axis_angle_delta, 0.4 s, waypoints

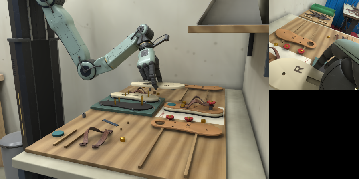R 638 144 113, 33 12 -94, 35 -94 0, 42, tips 19 14 149, 20 97 150, 8 54 76, -13 51 67. Base. Camera 1212 -689 343, -63 74 -25, 76 65 0

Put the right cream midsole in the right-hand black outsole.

position: -7.1 -12.9 -1.5; rotation: -0.44 0.56 -0.71 0.7; gripper: 2.7; thumb: 0.0 1.0 -0.1; index: 0.1 -1.1 -0.1; middle: 0.0 0.0 0.1; ring: 0.0 -0.1 0.1
base: 0.0 0.0 0.0
